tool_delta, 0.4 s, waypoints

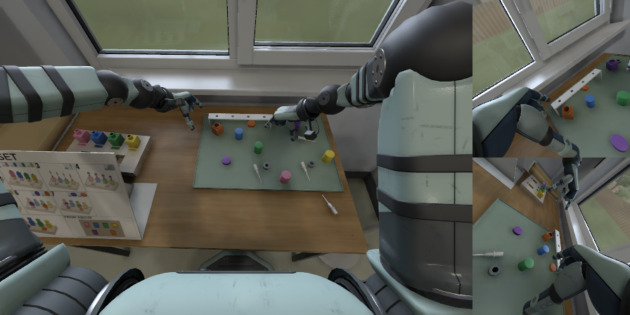R 142 486 410, -1 100 2, -83 -2 56, 61, tips 13 -11 103, 13 89 104, 5 37 62, -8 34 55. L -132 451 449, 41 91 -7, -16 0 -99, 61, tips 12 11 103, 13 -89 104, 5 -36 63, -8 -33 56. Base. Head 0 57. Camera 1399, 0 84 54, 100 0 0

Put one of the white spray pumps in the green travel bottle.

R501501499500500500501t500501500i501500500m500500500r500500500 L498501499500500500499t500500500i500500500m500500500r500500500 B500482500
